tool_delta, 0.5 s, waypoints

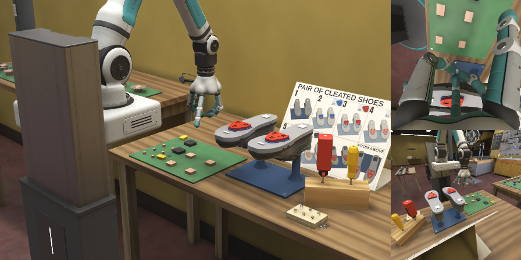R 27 615 1790, -1 100 1, 100 1 3, 10, tips 0 -13 132, 104 -34 137, 7 10 132, -8 11 133, -107 -35 134. Base. Camera 809, -1 35 94, 100 2 0

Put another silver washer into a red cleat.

R452575473500499541498t500501500i500500499m500499499r501498499l499500500
